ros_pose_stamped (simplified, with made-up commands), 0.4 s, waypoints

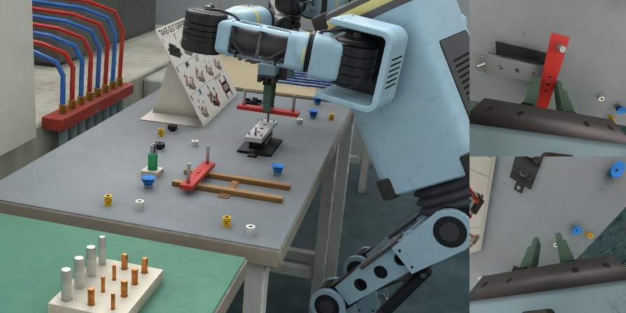R 452 -207 135, 0 1 -100, -54 -84 0, 31. L 375 33 96, 0 0 -100, 25 -97 -1, 28. Base. Camera -472 1680 581, 47 -82 -32, -86 -51 6
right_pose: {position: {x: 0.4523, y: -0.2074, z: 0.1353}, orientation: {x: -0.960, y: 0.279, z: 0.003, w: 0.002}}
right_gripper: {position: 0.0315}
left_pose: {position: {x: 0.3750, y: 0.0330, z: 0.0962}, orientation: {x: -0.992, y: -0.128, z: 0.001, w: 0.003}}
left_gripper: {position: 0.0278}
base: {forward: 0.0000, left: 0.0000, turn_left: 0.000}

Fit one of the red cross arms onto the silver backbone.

right_pose: {position: {x: 0.4522, y: -0.2074, z: 0.1353}, orientation: {x: -0.960, y: 0.278, z: 0.003, w: 0.001}}
left_pose: {position: {x: 0.3752, y: 0.0333, z: 0.0892}, orientation: {x: -0.992, y: -0.127, z: 0.001, w: 0.003}}
left_gripper: {position: 0.0158}
base: {forward: -0.0006, left: 0.0003, turn_left: 0.000}
